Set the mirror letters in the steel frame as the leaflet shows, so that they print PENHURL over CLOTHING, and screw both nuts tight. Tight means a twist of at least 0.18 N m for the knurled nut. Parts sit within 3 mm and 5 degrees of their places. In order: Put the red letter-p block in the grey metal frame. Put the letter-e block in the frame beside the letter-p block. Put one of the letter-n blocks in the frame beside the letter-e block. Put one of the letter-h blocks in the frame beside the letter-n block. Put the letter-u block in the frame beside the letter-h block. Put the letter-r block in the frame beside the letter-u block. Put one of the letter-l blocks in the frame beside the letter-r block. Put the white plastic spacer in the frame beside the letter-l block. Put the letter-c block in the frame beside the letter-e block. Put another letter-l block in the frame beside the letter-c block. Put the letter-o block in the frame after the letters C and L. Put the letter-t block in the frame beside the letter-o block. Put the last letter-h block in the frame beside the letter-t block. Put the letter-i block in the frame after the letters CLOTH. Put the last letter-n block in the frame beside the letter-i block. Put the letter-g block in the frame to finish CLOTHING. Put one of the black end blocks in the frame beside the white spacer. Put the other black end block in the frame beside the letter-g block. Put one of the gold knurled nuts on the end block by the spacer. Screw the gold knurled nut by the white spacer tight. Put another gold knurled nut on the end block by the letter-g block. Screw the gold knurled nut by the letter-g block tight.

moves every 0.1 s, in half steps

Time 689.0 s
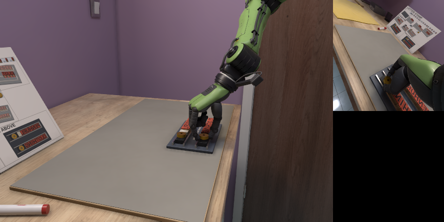C517 R525573422500600500401500487010t514529624i516565625m506543572r490540564e577482482

R499498498498588501500t502513496i502486496m500500497r500500497
R501498498500596500500t503515496i502485496m500500497
R499498498501598498500m500500497r500500497
R499498498501594498500t504513496i502485495m500500497r500501497
R500498500500588500500t504512497i502487496m500500497
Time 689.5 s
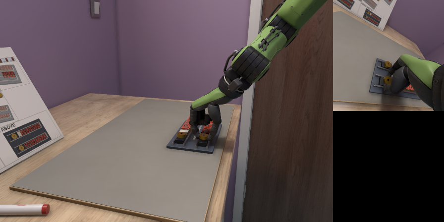C517 R525573422500600499423501564009t514530624i516564625m507544567r490541559e586506468

R500498500500572500500t502506498i501492498m500500499r500500499
R502498499502548501500t500501500i500499500m500500502r500499502
Rt500499500i500501500m500500502
R500498500500498500500t500497500i500502500
R500498500500476500500t500496500i500503500
